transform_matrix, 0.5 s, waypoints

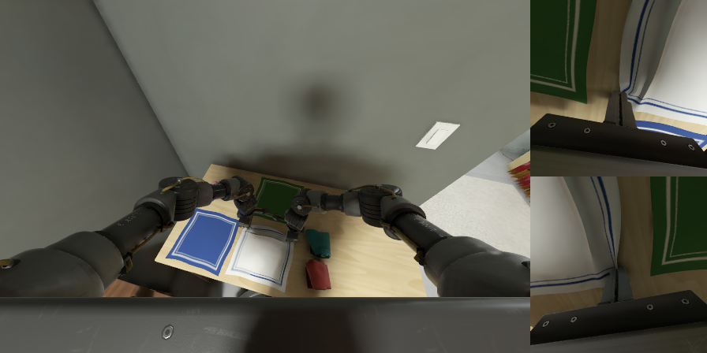R 415 -122 793, -1 0 -100, 97 -24 -1, 2. L 477 81 793, -4 1 -100, -97 24 4, 2. Base. Head 0 52. Camera 125 0 1631, 61 0 -79, 0 -100 0
right matrix: 0.245 0.970 -0.013 0.415 0.970 -0.245 0.001 -0.122 -0.002 -0.013 -1.000 0.793; gripper: 0.002
left matrix: -0.240 -0.970 -0.035 0.477 -0.971 0.240 0.007 0.081 0.002 0.036 -0.999 0.793; gripper: 0.002
base: 0.000 0.000 0.000
head: 0.000 0.909

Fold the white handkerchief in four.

right matrix: 0.244 0.970 -0.016 0.375 0.970 -0.244 0.002 -0.111 -0.002 -0.016 -1.000 0.842; gripper: 0.005
left matrix: -0.241 -0.970 -0.036 0.436 -0.971 0.241 0.007 0.095 0.001 0.037 -0.999 0.842
